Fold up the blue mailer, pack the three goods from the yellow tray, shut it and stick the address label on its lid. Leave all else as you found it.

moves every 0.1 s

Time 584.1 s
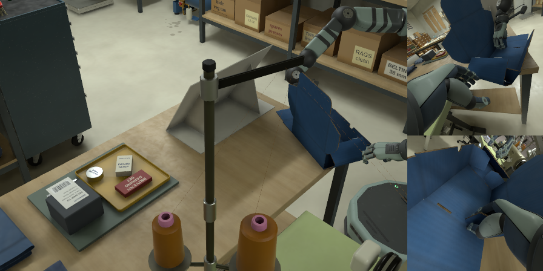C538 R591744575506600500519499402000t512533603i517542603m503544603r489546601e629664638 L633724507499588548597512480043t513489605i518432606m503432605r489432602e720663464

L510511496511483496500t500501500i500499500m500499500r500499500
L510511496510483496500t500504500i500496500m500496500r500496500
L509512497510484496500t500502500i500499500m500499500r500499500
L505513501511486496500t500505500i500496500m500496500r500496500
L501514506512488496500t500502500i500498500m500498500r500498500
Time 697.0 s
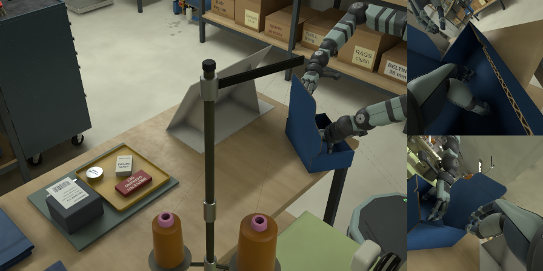C538 R591717581473577442464436432006t513530604i518549605m504549605r490549603e656675675 L599744542498600502543503410078t510506604i518418605m503413604r489416602e655654487

R512501488508498497500t500497500i500502500m500502500r500502500 L506506496
R516500485510497497500t500494500i500506500m500505500r500505500 L505498496
R517499486510497497500t500498500i500502500m500502500r500502500 L505488496t502485501i500511501r500504500
R517498487510497497500t500496500i500504500m500504500r500504500 L504471494502498500500t502482499i500513500m501506501
R515499487509497498500t500498500i500502500m500502500r500502500 L503456490505497502500t501483499i500510500m500505501r500505500
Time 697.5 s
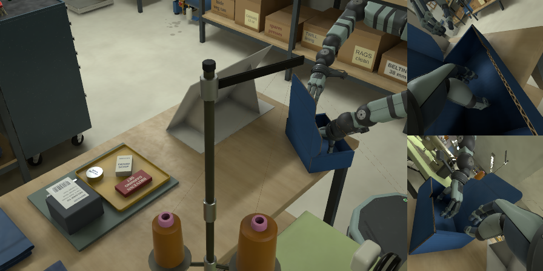C538 R597718576479586452463448423014t513526604i518552605m503553605r489553603e654669673 L600741540500600501543500410059t512493606i518426606m503416605r489419602e658649485

R510501485508497498500t500495500i500505500m500505500r500505500e488493487 L505454479509499504500t501486498i500509499m500507500r500506500
R505502487506497498500t500494500i500506500m500506500r500506500e489496488 L505466476510501504500t500510499i500496499m500501499r500502500
R501501492504498498500e492499491 L503485484m500503500r500503500
Rm500502500e496500496 L501497496502500501500m500505500r500503500
R500500501500500500500 Lm500505500
